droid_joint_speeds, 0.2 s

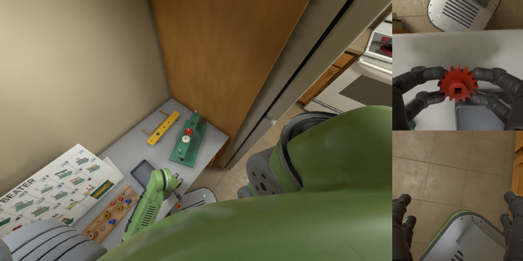R joints 0 -13 -13 19 133 26 83, -172 -260 566, -40 -25 -88, -64 76 8, 126, tips 18 -74 147, 18 74 147, -18 74 147, -18 -74 147. L joints -42 -43 29 113 138 122 116, 219 73 882, 0 0 -100, -44 90 0, 33, tips 18 25 130, 18 -23 129, -18 -24 129, -18 24 129. Torso joints 831. Base. Head -20 60. Camera 92 -23 1661, 47 -17 -87, -34 -94 0

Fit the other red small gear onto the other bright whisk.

[0.00, 0.00, 0.00, 0.00, 0.01, 0.00, 0.00, 0.00, 0.000, 0.000, 0.000, 0.000, 0.000, 0.000, 0.000, 0.000, 0.000, 0.000, 0.000, 0.000, 0.20, -0.05, 0.65, -0.10, -0.53, 0.81, -1.23, 0.86, 0.000, 0.000, 0.000, 0.000, 0.000, 0.000, 0.000, 0.000, 0.000, 0.000, 0.000, 0.000, 0.000, 0.000, 0.000, 0.00, 0.00, 0.00]
